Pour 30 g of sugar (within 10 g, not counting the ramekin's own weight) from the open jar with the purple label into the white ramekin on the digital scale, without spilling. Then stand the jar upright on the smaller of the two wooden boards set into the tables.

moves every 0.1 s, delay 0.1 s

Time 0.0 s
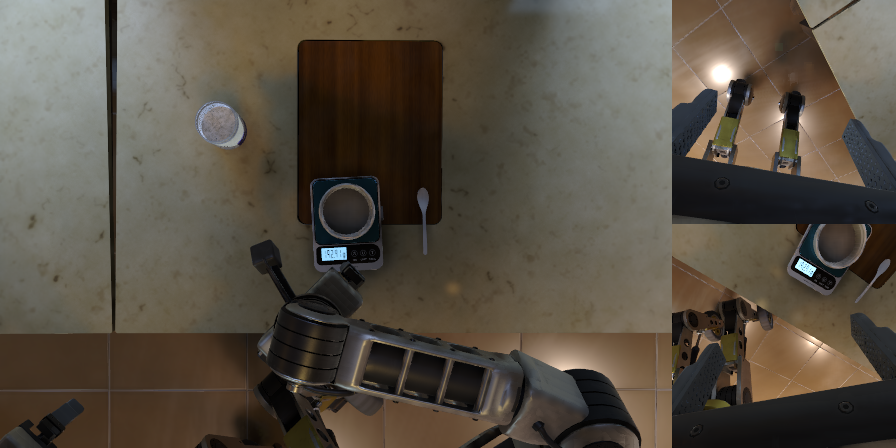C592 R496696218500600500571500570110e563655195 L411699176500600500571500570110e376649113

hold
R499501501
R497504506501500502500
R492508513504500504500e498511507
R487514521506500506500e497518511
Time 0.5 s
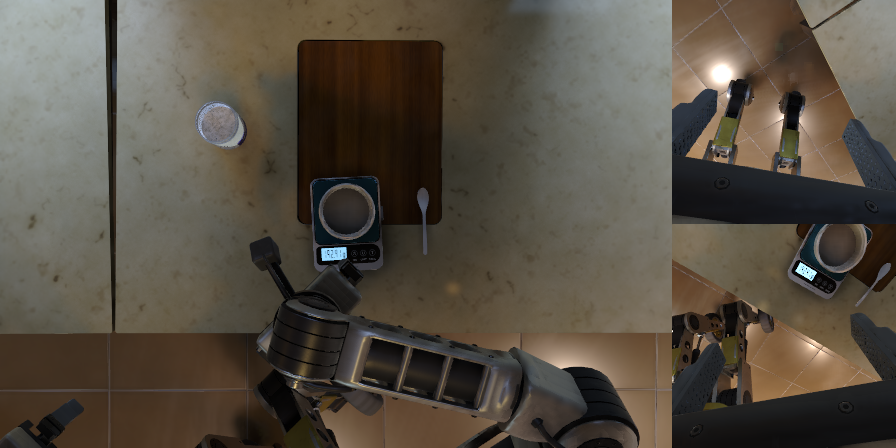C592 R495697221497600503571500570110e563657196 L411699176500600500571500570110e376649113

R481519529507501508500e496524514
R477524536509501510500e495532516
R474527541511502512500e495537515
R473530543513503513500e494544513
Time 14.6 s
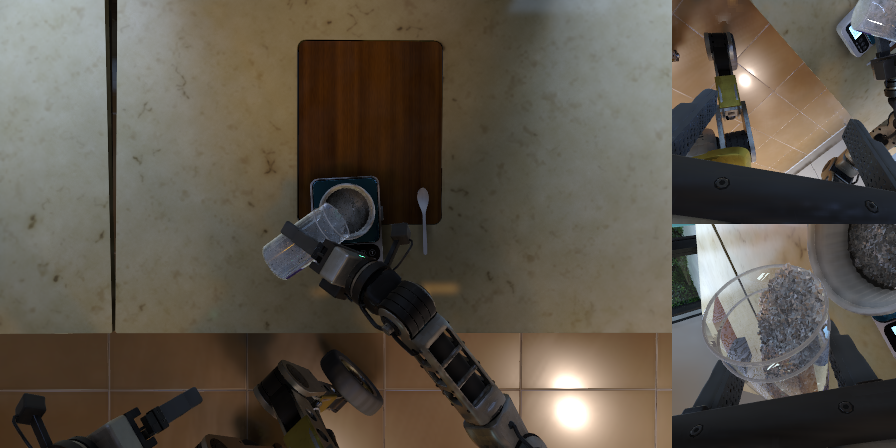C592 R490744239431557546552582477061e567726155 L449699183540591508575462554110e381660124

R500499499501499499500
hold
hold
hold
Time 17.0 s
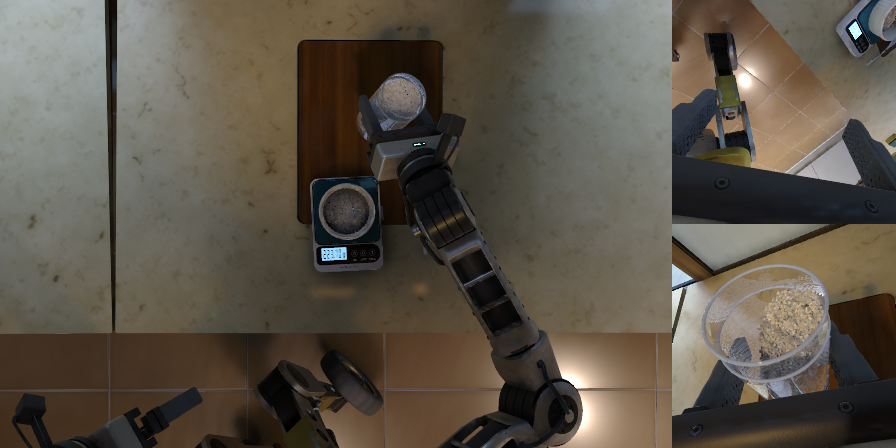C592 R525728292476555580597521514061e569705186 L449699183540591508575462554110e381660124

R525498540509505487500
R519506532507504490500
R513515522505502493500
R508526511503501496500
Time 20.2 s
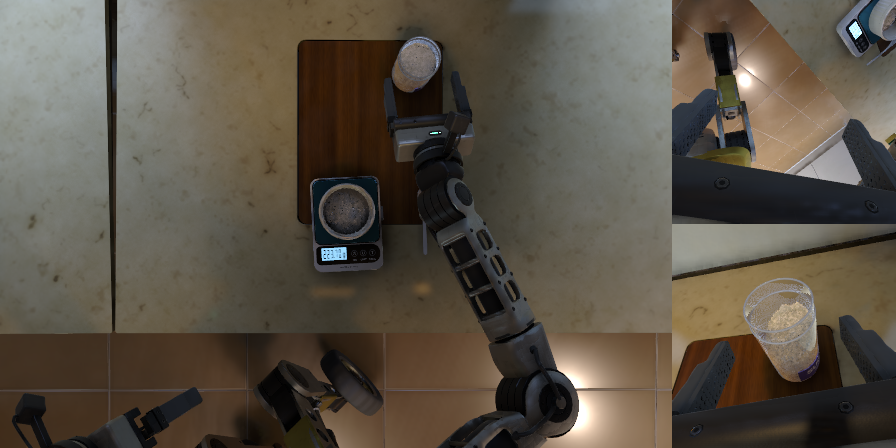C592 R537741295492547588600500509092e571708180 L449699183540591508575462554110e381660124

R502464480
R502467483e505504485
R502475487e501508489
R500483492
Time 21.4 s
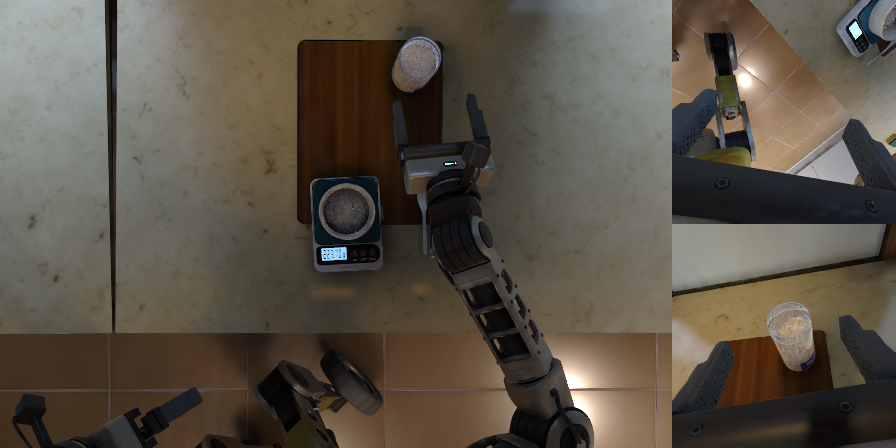C592 R538724285492547588600500509092e574708173 L449699183540591508575462554110e381660124

hold
hold
hold
hold
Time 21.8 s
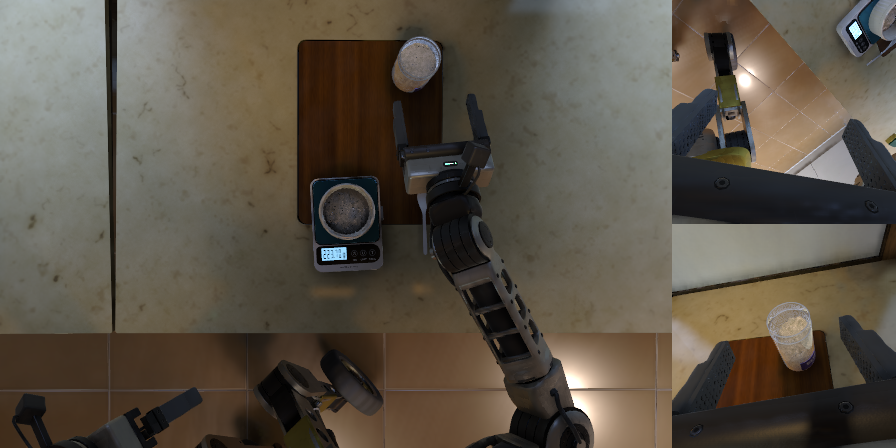C592 R538724285492547588600500509092e574708173 L449699183540591508575462554110e381660124

done
